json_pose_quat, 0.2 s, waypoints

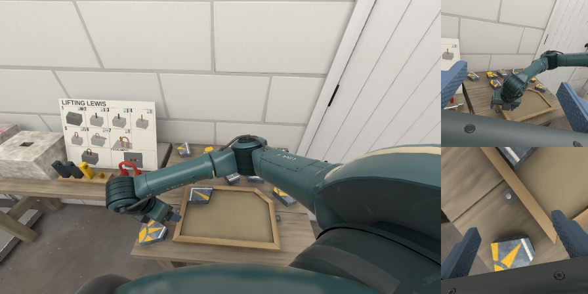R 430 -45 849, 16 -32 -93, -88 -47 1, 87. L 344 265 1223, 37 -93 -9, -93 -37 4, 110. Base. Head -32 42. Camera 100 -44 1374, 63 -39 -67, -53 -85 0
{"right": {"position": [0.430, -0.045, 0.849], "rotation": [0.097, 0.844, -0.504, 0.154], "gripper": 0.087}, "left": {"position": [0.344, 0.265, 1.223], "rotation": [0.390, 0.617, -0.404, 0.551], "gripper": 0.110}, "base": [0.000, 0.000, 0.000], "head": [-0.557, 0.733]}

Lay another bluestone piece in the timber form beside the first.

{"right": {"position": [0.421, -0.005, 0.839], "rotation": [0.097, 0.829, -0.530, 0.147]}, "head": [-0.554, 0.733]}
